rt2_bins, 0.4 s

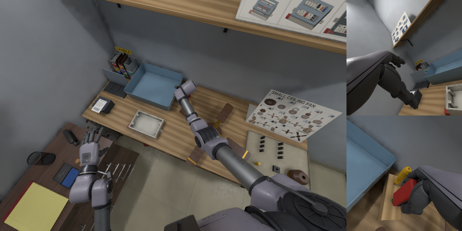R 687 -282 172, 3 4 -100, 80 -61 0, 44, tips 0 17 123, 23 72 125, 5 79 126, -13 77 122, -33 71 110. L 448 280 328, 70 -12 -71, -70 12 -71, 96, tips 15 12 123, 26 -105 124, 5 -106 125, -16 -106 122, -40 -102 103. Base. Head -18 66. Camera 217 -18 915, 39 -13 -91, -31 -95 0

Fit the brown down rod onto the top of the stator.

0 128 128 128 128 128 128 102 136 128 129 128 132 128 128 130 127 128 130 128 127 134 128 128 128 128 128 128 128 0 128 128 128 128 128 128 128 128 128 128 128 128 128 128 128 128 128 128 128 128
